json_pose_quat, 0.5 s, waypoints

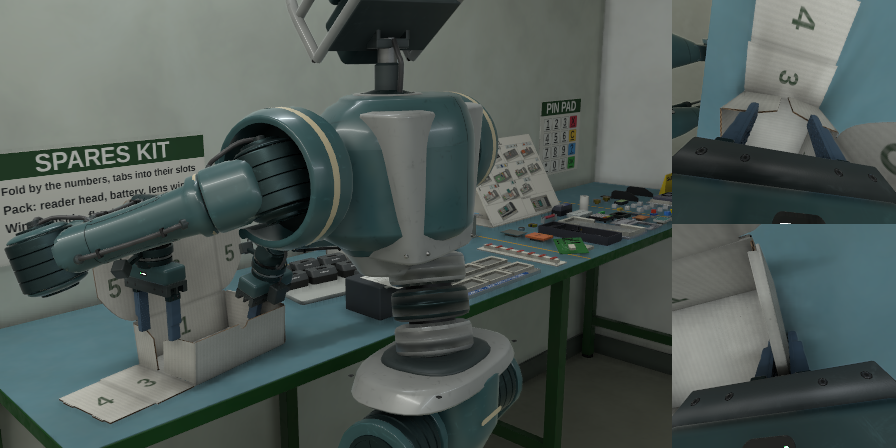R 417 -103 827, 33 -4 -94, -1 -100 4, 13. L 419 138 893, 1 0 -100, 100 2 1, 69. Base. Camera -561 891 1346, 60 -77 -22, -79 -61 -2
{"right": {"position": [0.417, -0.103, 0.827], "rotation": [0.019, 0.985, -0.002, 0.169], "gripper": 0.013}, "left": {"position": [0.419, 0.138, 0.893], "rotation": [0.004, 0.701, 0.713, 0.001], "gripper": 0.069}, "base": [0.000, 0.000, 0.000]}

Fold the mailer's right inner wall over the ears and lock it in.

{"right": {"position": [0.418, -0.103, 0.827], "rotation": [0.021, 0.984, -0.002, 0.176]}, "left": {"position": [0.418, 0.139, 0.884], "gripper": 0.056}}
